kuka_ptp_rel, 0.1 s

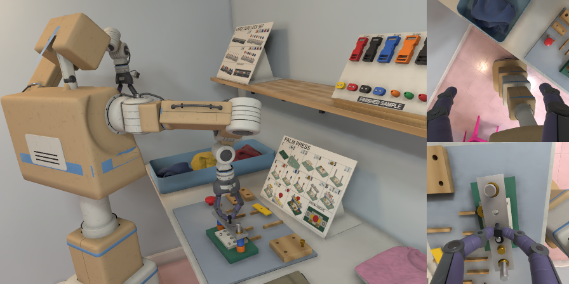R joints 87 74 -117 126 -66 -17 1, 235 -409 894, 0 0 -100, -73 68 0, 10, tips 0 -14 146, 0 13 146. L joints 139 12 -112 87 -84 48 -111, 377 159 1237, 0 0 -100, 0 -100 0, 126, tips 0 75 146, 0 -74 147. Torso joints 589. Base. Camera -624 -977 1497, 78 55 -30, 54 -83 -10

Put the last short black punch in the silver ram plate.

R: PTP_REL {A1 -0.51, A2 -0.39, A3 -0.11, A4 -0.45, A5 0.57, A6 -0.26, A7 -0.17}
R: GRIP(0.0)
